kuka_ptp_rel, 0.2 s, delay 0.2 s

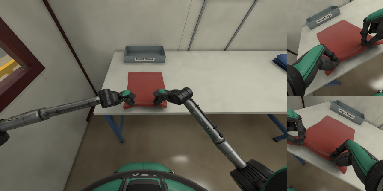R joints 14 25 -28 112 22 -68 36, 474 -78 840, -2 30 -96, 100 8 0, 0, tips 16 40 125, 24 51 126, 6 52 126, -10 43 56, -22 42 51. L joints 55 50 -80 114 28 -51 77, 465 66 840, -1 -30 -95, -100 9 -2, 0, tips 15 -42 124, 23 -45 124, 6 -52 125, -10 -43 56, -22 -42 51. Torso joints 289. Base. Head 0 46. Camera 114 0 1340, 64 0 -77, 0 -100 0

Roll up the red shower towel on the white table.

R: PTP_REL {A1 1.55, A2 -0.56, A3 0.47, A4 -1.20, A5 2.16, A6 -2.60, A7 0.08}
L: PTP_REL {A1 1.18, A2 -0.52, A3 0.31, A4 -1.53, A5 4.86, A6 -0.55, A7 -1.90}
